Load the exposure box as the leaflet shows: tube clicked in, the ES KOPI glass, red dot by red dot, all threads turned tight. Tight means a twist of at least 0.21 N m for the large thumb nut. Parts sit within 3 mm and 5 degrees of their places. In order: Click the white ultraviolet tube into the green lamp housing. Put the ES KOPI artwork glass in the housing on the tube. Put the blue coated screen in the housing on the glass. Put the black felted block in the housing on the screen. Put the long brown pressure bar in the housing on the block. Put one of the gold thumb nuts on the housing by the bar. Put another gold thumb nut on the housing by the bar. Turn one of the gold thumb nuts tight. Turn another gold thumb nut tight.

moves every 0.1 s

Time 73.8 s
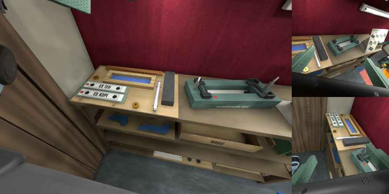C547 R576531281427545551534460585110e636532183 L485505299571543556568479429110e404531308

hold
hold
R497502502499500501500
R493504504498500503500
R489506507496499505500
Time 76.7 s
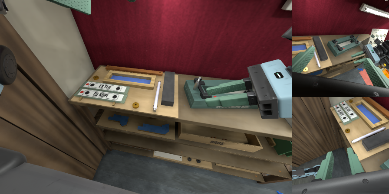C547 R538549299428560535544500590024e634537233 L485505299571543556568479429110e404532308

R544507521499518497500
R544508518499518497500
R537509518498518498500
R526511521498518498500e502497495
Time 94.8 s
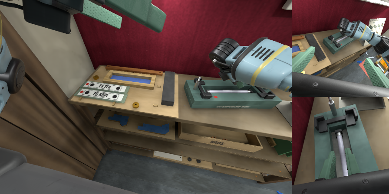C547 R607580350570571501500501400022e596539277 L496514305577548543556483419110e404538309

R500464501 L534531516502517505500
R499463501499499500500 L533532512502517505500
R496464503500497500500 L531531507503517505500
R491473509500492499500 L530530502504517505500
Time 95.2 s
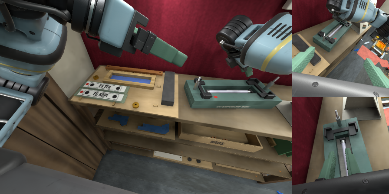C547 R606566350570571502502501400022e595531277 L509526309581552526537489408110e411551311

R486484516500487498503 L529530498504517505500
R483494520500484498500 L527529496504516504500
R482500521500482499500 L525528494504515503500
R481503521500482499500 L520522493504512503500
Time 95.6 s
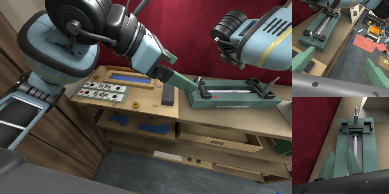C547 R598563359569570520528500404025e593529278 L522540307582557508511498401110e418559311

R480504521500482499503 L514515494503508502500
R479504521500482499500 L507508497502504501500
R478503520501482499500 L502503499500502500500
R477503519501482499500 L500500500
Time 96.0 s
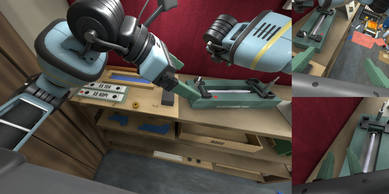C547 R590564367563568536550500413028e591530279 L525543306582557504505500400110e421561311

R476504518501482499500 L500500500500500500500
R476504518501482499500
R475503518501481499500
R474503518501481499500
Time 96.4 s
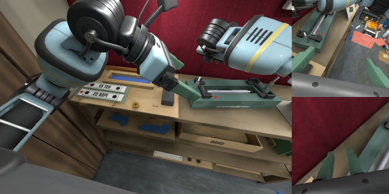C547 R578566376550567555574500433028e590531280 L525543306582557504505500400110e421561311

R474504517501482500500
R473504516501482500500
R473503515501482500500
R473503515501483499500e495502502
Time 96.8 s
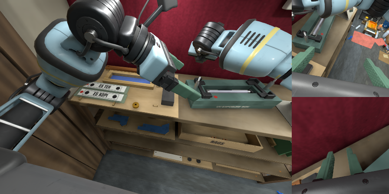C547 R566567383534566567589500455028e589533280 L525543306582557504505500400110e421561311

R474503514501484499500e494501502
R479502511501486500500
R486501507501490500500
R493503503500495500500 L500501500
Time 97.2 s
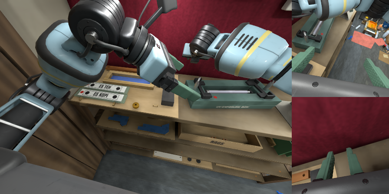C547 R558569387522564573596499472028e587534282 L525543306582557504505500400110e421561311

R497500502
hold
hold
hold
B500498503
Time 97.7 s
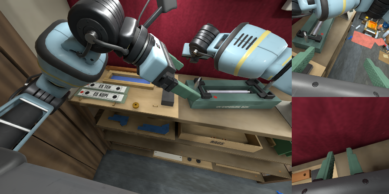C547 R558569388522565573596499472028e586534282 L525543306582557504505500400110e421561311

B499494511
B498489521
B497483529
B496478537
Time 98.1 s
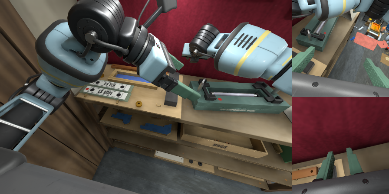C547 R558569388522565573596499472028e587534281 L525543306582557504505500400110e422561313

B496475545
B496472552
B496468557
B496465561
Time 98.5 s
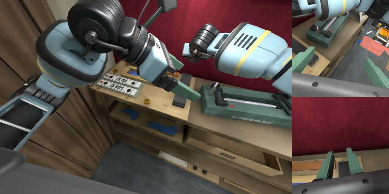C547 R558569388522565573596499472028e587534280 L525543306582557504505500400110e422561313

B495464564
B495463565
B495463566
B496464565
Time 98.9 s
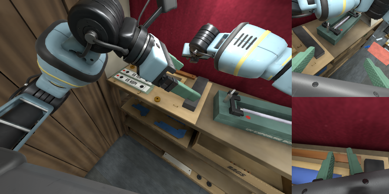C547 R558569388522565573596499472028e586534282 L525543306582557504505500400110e421561311

B496465562
B496467558
B496470554
B496473548
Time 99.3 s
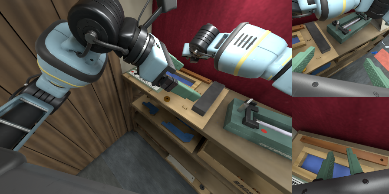C547 R558569388522565573596499472028e586534281 L525543306582557504505500400110e422561313

B496477541
B497482533
B498487525
B499491516
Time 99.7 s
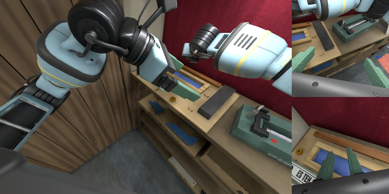C547 R558569388522565573596499472028e586534282 L525543306582557504505500400110e421561311

B499496507
hold
hold
hold
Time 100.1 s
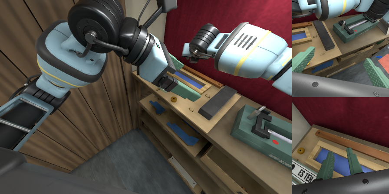C547 R558569388522565573596499472028e587534282 L525543306582557504505500400110e421561311

hold
hold
hold
hold
R498503498500497500500
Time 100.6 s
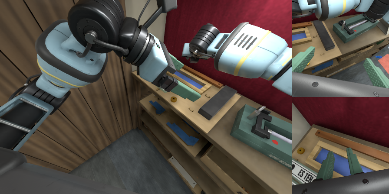C547 R558569388522565573596499472028e586534282 L525543306582557504505500400110e421561311

R495506495501492500500
R492509492502488500500
R488512489502484500500
R482513490502482500500
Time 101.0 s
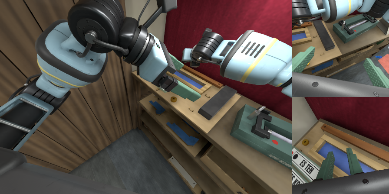C547 R554572384509563577599499489028e594537279 L525543306582557504505500400110e421561311

R477510494502482500500
R467507500502481501500
R459505505502481501500
R454503508502481501500e481503510
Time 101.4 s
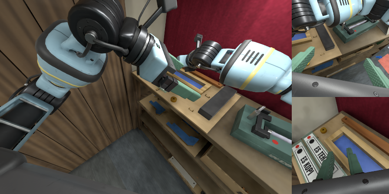C547 R541576384487560579599500517028e594540279 L525543306582557504505500400110e421561311

R453502507501482500500e477502511
R451501505501482500500e475504510
R450502503501481501500e474506509
R452502502501482501500
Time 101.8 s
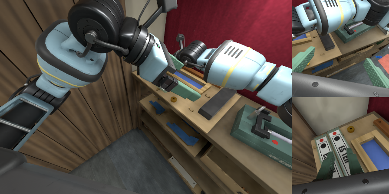C547 R519577387465559573590500544028e583542283 L525543306582557504505500400110e421561311

R455502501501483501500
R465502500501487501500
R476501499501491501500
R488500499501495500500
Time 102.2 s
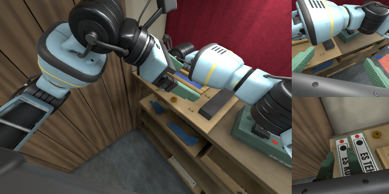C547 R504577387450558565580500561028e573546286 L525544306582557504505500400110e421561311

hold
hold
hold
R504509500
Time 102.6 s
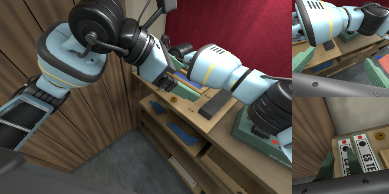C547 R503577387449557565579500562028e572546286 L525543306582557504505500400110e421561311

R507518499
R509526498
R508529498500499500500
R506528498
